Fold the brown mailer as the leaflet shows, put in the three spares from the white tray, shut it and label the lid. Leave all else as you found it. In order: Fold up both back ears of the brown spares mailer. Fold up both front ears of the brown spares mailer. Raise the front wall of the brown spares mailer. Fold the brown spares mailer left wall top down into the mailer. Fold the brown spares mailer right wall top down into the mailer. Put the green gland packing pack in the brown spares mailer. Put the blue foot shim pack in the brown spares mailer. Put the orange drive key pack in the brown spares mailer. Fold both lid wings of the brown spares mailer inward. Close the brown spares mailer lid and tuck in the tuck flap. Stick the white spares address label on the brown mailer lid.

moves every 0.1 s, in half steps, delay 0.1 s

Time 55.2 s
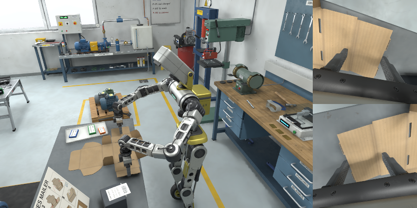C527 R420743613500600501526501403082e464686671 L450743504500600499526499404081e516687475

R507474473507500503500 L493474527493502497500
R508476471507498503500 L492478529492500499500
R509480469508498501500 L491480531492500499500
R509484469508500501500e486490472 L492486529493502497500
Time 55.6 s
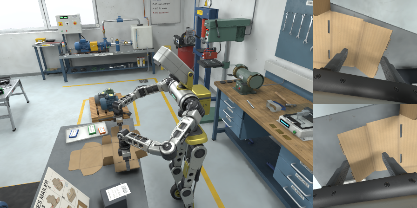C527 R421738609498600509526510404081e461684666 L448738508502600491526491404081e511685478

R507490473506500502500 L493490525493502497500
R505496483 L495496517
hold
R502502494498500499500
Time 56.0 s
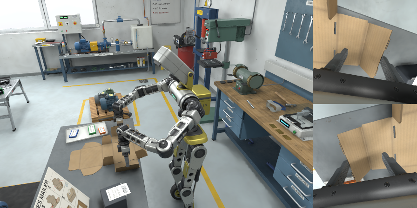C527 R422735606496599514525515404081e459682661 L448735512504599485525485405081e506685482

hold
hold
R499510508493498497500 L501508492507500503500
R493516521487498495500 L505514478514500504500
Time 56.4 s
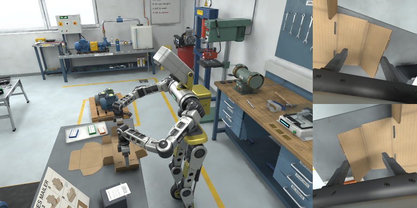C527 R422735605496599514526514404081e459682661 L448735512504599486526485404081e506685482

R493520527484500496500 L507520473516500504500
R493520525484500496500 L507522473516500504500e533498475
R493520527486500496500 L507520473514500504500
R493510521488500497500 L507508479512500503500
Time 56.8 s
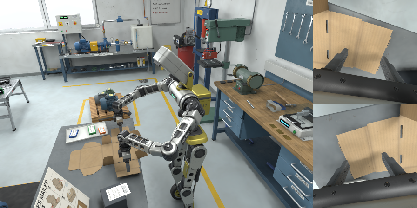C527 R421740611499600504527504404080e462684668 L449740506501600496526496403080e513685477

R499470497491500496500 L508468501510500502500
R504426471493500497500 L510426528509500504500
R509418447496494500500 L526420550506504502500
R513438438498484499510 L543436562504512502504
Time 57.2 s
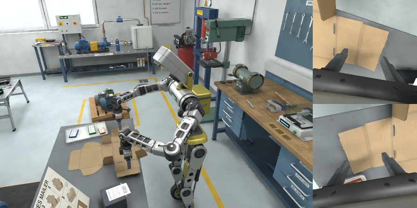C527 R421731609501600497527497404080e462682670 L451730508498600504525504403080e516683474

R510464446500474500500 L540460558498522504500
R506484459500466500500 L529480549494532504500
R504494471500464500500 L521494542491536505500
R504498476500464500500 L516498535491536505500
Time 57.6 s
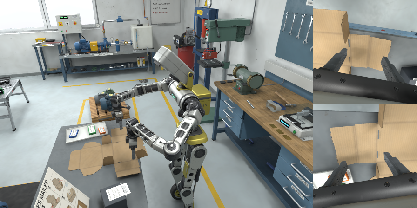C527 R423724598502600497547497412090e458679662 L459723520496600502507502400084e516682473

R505500478501462503500e492490483 L513500531491536505500
R504502480501462503500 L510502533491536505500
R502502481500464500500 L509502530491536505500
R502502481500464500500 L509502530491536505500
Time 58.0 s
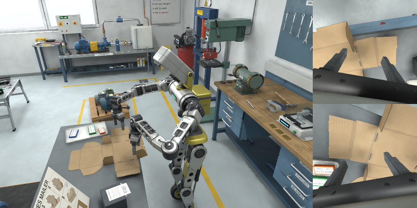C527 R424724594501600498569498428090e456678658 L462723527492600497480495402084e513682475

R504502480499462502500 L509502530490536504500
R504504480499462502500 L509502530490536504500
R503504482500464500500 L509502530491536505500
R503504482502464501500 L509502530491536505500
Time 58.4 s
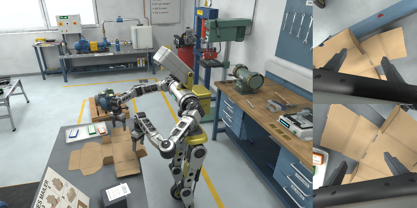C527 R424724589501600498587498451090e456677655 L464723534486599492454487412084e510682478

R503502482502462501500 L510502533491536505500
R502502481499462502500 L510502533491536505500
R502502481499464502500 L509500530491536505500
R503504482500464500500 L509500530491536505500e484494513
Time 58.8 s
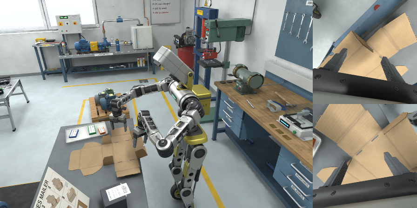C527 R425725585501600499597499477090e455677651 L466724540480597490433479429084e506682480

R503504482500464500500 L508502532491536505500e481492514
R503506482499464502500 L508504532491536507500
R503510482501462503500 L509506534491534507500
R503518482502464501500 L510512539491534507500
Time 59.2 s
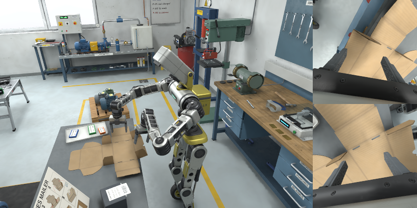C527 R425726581500600499600500504090e454677648 L468724547473596490417471451084e503681483

R503540484500470500500 L505526544491534507500
R501566487500476500500 L503542549490532509500
R501588494500486500500e509528489 L500566552492520509500
R501594498 L495578548495508511500
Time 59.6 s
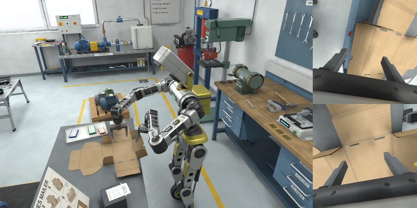C527 R426737578500600500597499526090e455680644 L469731557464593490411463475084e498684490

R500560500 L496554529
R500520500 L498518510
hold
hold
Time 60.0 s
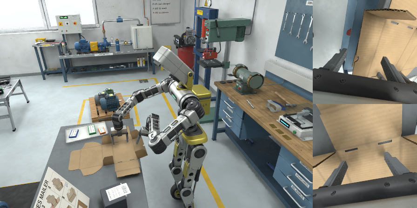C527 R426747578500600500596500526090e456684643 L469741562461591490412459477084e497690496

R499520502 L488518497
R499538502 L476534496500498500500
R499530502 L470526494
R499520502 L471508492
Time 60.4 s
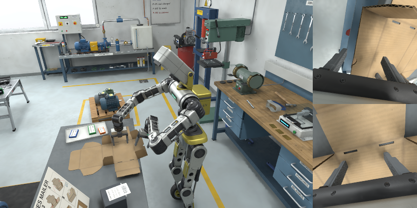C527 R426750578500600500597500526090e457686642 L465745562461591489412459476084e497691497

L473498491
L481494494
L484486496
L483480495
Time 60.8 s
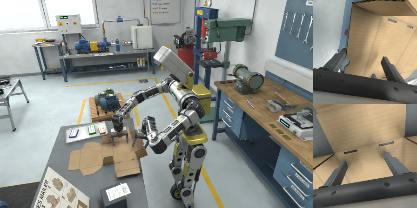C527 R426750578500600500597500526090e457686642 L461744561461592489412460476085e497690496

L476472494
L468470493500500500500
L455476489504500491500
L447484486505498483500
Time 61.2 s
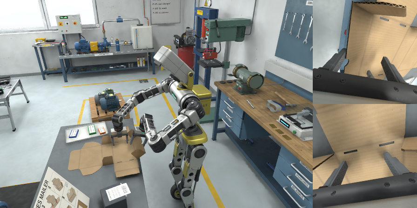C527 R425750578500600500597500525090e457686642 L457739560463592490411462477085e496687496

R504520502500498500500 L461492490505498489500
hold
hold
L493500497
L493500497500500500500
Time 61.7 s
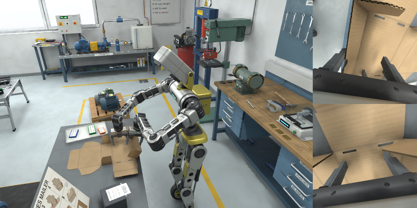C527 R425750578500600500597500525090e457686642 L452737559471595492408470475085e495684496

L485502494501500492500
L477502492504498484500
L473502491505498483500
L475504493504500480500
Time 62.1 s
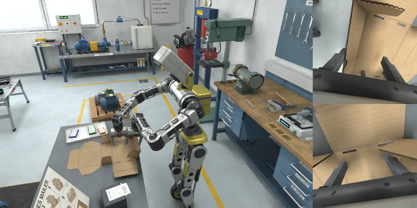C527 R425750578500600500597500525090e457686642 L450737558477597494406476475085e494684496

L475514492507500475500
L477526492508500471500e486498522
L483550495504500480500
L489566495501498492500
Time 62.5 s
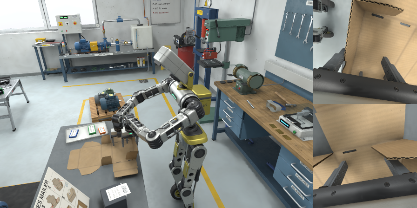C527 R425750578500600500597500525090e457686642 L446739557496600499403496474085e492683500

L494562498502498494500
R503512503 L497554497503500493500
R498478504 L496534498
R490438502
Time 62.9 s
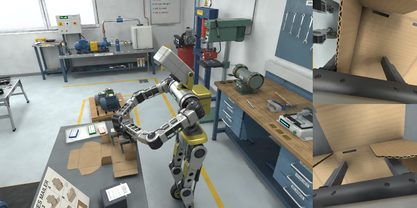C527 R425750578500600500597500526089e457686642 L445750556502600501404502474083e492687503

R473410502
R462414503 L501524498
R438444504498500506500
R413480504497500512500
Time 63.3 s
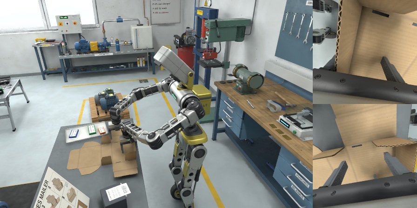C527 R421734579500600500597500526090e454679643 L445750556500600500404500474083e492687503

R401510508496500514500
R408530506496500514500 L501524498501500492500
R441560505498500510500
R475582502
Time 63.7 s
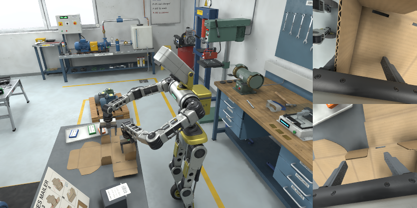C527 R403733581491600497596510526090e454676637 L445750557500600500404500473084e492687503

R493562501
R496524498499500502500e500502500
hold
hold
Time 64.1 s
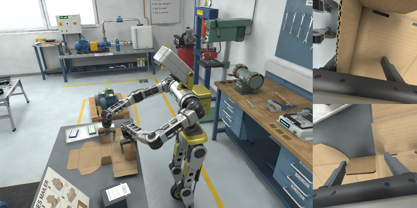C527 R400744581488599497596512526090e455680635 L445750557500600500404500473083e492687503

R504504506500504500500
R509504510501506498500
R511500509
R514496504
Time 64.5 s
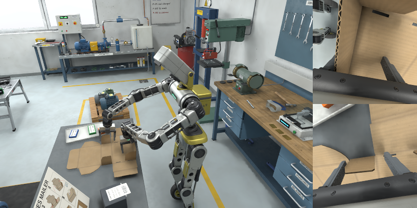C527 R401744582487599497596513524091e455680637 L445750557500600500404500473083e492687503

R517488505502500494500
R522480505502500490500
R528474505503500488500
R534474508504500486500
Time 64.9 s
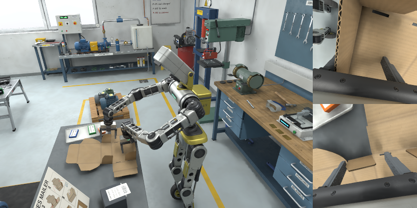C527 R403740583488599497597512523092e454678640 L445750557500600500404500473083e492687503

R542478509504500486500
R547482511504498486500
R549488512504498486500
R547494511504500484500
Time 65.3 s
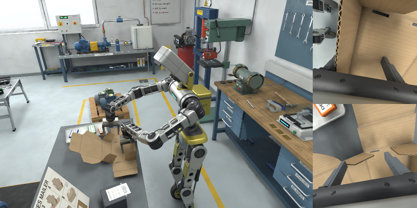C527 R410732585494600498597507523092e454676645 L445750557500600500404500473083e492687503

R547502511504500484500
R547508511504500486500
R547512511504500486500
R543514507503500488493
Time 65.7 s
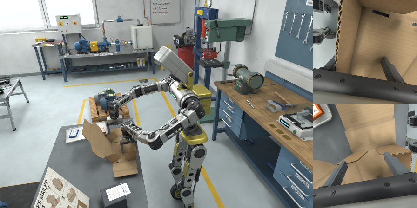C527 R420730587500600500597500523091e455677650 L445750557500600500404500473083e492687503

R527518503502500496500
R512520497498500504484
R502520494
R501520494501498498492
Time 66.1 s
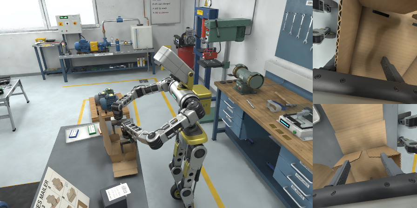C527 R426732587500600499597500523075e456679653 L445750557500600500404500473083e492687503

R501522494
R501522494501500498496
R500524496
R501524498
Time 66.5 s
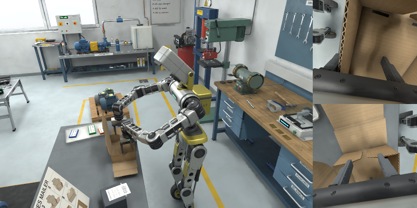C527 R426732586499600499597501523062e456679652 L445750557500600500404500473083e492687503

R501524498
R500524500502500496507
R500522500
R499524502 L503516499
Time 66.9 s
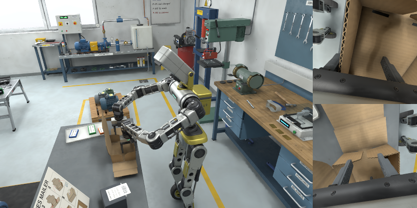C527 R426732586499600499597502523068e456679652 L445750557500600500404500473083e492687503

L505478498501502492500
L510432496
L509396493502502494500
L509396484502500496460e494450473
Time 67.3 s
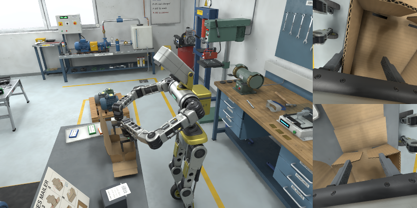C527 R426732586499600499597502523068e456679652 L446743556502600500403502474084e491685501

L506422470503486497460
L504454454504470495460
L503480447505464493460
L500492448507462494460
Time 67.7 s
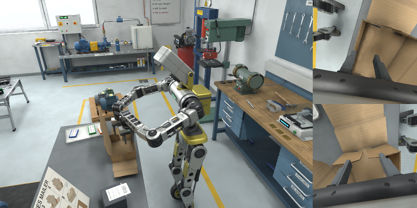C527 R426732586499600499597502523068e456679652 L448726550504600503407504464043e493677494

L498498449506462496486
L498498449506462496500
L500498450506462496500
L500498450506462496500
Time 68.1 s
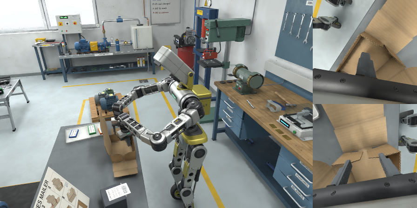C527 R426732586499600499597502523068e456679652 L448724539505599509421509440000e499677486

L498498449504462495500
L498498449504462495500
L499498447506464496500
L499498447506464496500
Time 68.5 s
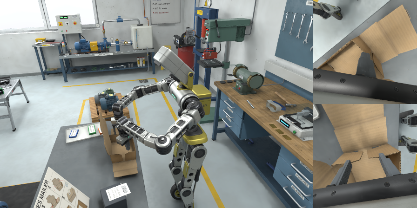C527 R426732586499600499597502523068e456679652 L448723528504599514442514420000e505678480

L498498449506462496500
L498498449506462496500e527490477
L498498449504462495500
L498496449504462495500
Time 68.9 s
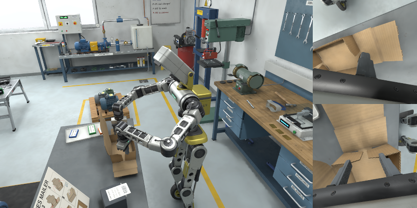C527 R426732586499600499597502523068e456679652 L449722516502598520467520408000e512677474

L498498449506464496500
L497500446505464498500
L497504446505462498500
R500522504 L498510445506462496500
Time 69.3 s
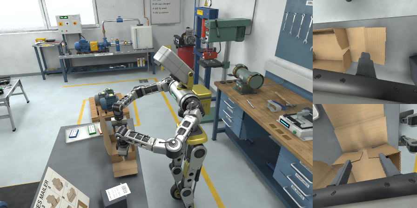C527 R426732586498600499597502523068e456679652 L449721505498597524494524403000e517676470

L501530442508466497500
L502554438510472498500
L506578446509484499500
L507588457506494501500
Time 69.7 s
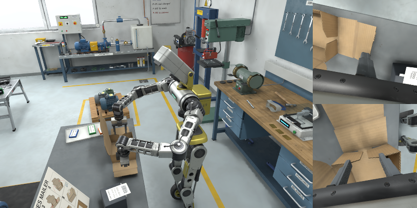C527 R426732586499600499597502523068e456679652 L449727492494596529519529406000e524677467

L503560477
L499522493
L497504501500500500500
hold
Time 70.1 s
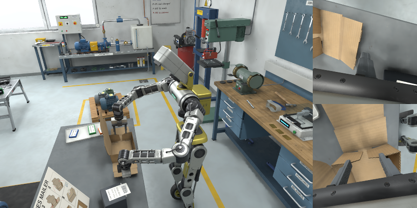C527 R426732586499600499597502523068e456679652 L450739486493595531522532408000e526681468

R501524503502500496495
hold
R501524503503500497492
R501524503
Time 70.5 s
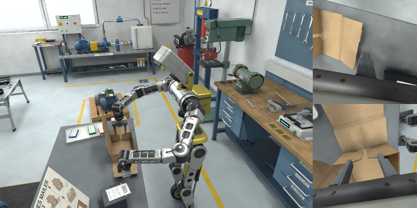C527 R426732586499600499597501523062e456679652 L450740487493595532522533408000e526681468

R499522502 L498500499
hold
hold
hold
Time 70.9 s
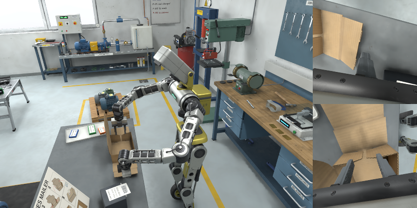C527 R426733586499600500597501523056e456679652 L450739487493595532522532408000e526681468

L494540508502500501500
L490572518504500502500
L490556524
L489518526e491504505
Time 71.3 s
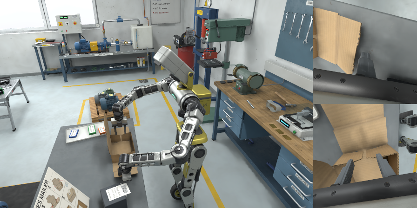C527 R426733586499600500597501523055e456679652 L449749489492594533522534409000e525685470

L492492523502500501500
L494476515504500500500
L495466513508500501500
L494462515512500503525
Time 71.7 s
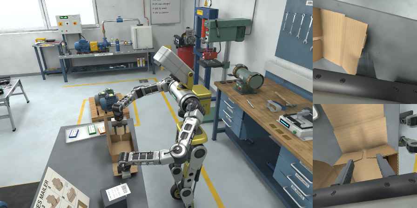C527 R426733586499600500597501523055e456680652 L448746493492593535522536409000e524685470

L495456513514500504500
L495450513514500504540
L492454518516500503530
L492462525518500503540
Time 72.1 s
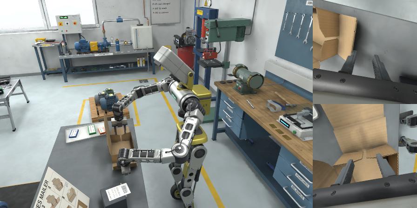C527 R426733586499600500597501523055e456679652 L448735497489589544521546413053e525683469

L489472532518500503530
L488482538518500503516
L485490550516500504500
L482494562514500504500
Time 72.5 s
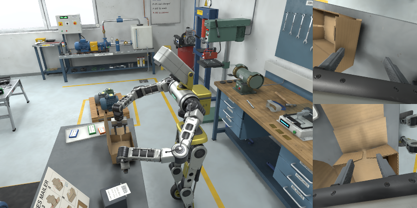C527 R426733586499600500597501523055e456679652 L446729504487582556519557420096e525683469

L479498569
L479500569503500499490e478506515
L479506569500500500500e474504515
L481512566500500500480
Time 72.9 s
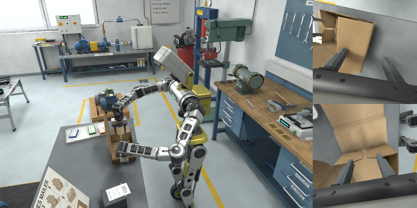C527 R426733586499600500597501523056e456679652 L442728519485579560519562423086e521686472

L482516562
L485516556500500500491
L487516545498500499500
L492518529493502497500
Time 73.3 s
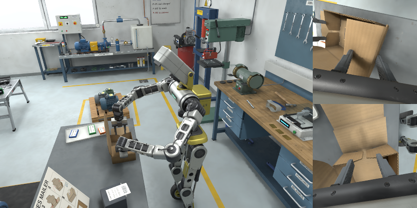C527 R426733586499600500597501523055e456680652 L439731532485579560518562424057e516688476

L493522517481502494500
L496528509471500492503
L496530505465500491500
L497532503461500490496
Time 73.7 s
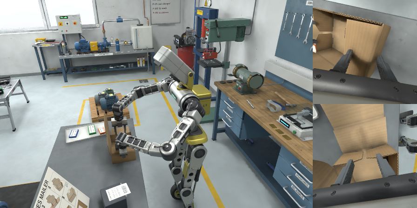C527 R426733586499600500597501523055e456680652 L438735535489588547520548415060e511688479

L496532500461500490500
L497530497461500490491
L499528493463500491500
L501530494464500493490
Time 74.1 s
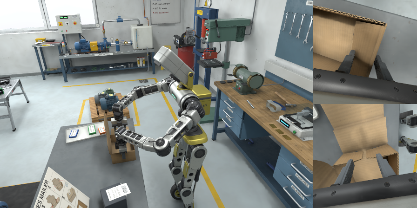C527 R426733586499600500597501523056e456680652 L438741535495598519523520405047e503685485

L498530490467498506500
L495530491474498521490e503500497
L497524488482500532500
L495516491491502535490
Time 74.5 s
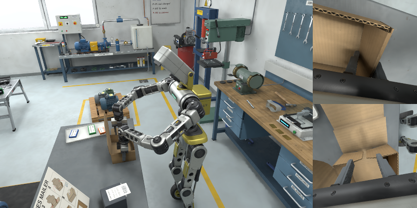C527 R426733586499600500597501523055e456679652 L438746533486599496524500403028e499684489

R501522503 L494504489493500536500
L494498489491500535492
L495494487490500533500
L494490489493500527500
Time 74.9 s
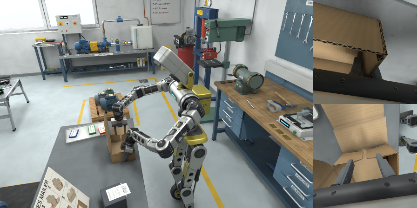C527 R426733586499600500597501523056e456679652 L437747531460591491523500403014e506686483

L495494491496500516500
hold
L497498492499498502500
L497498492499498502493
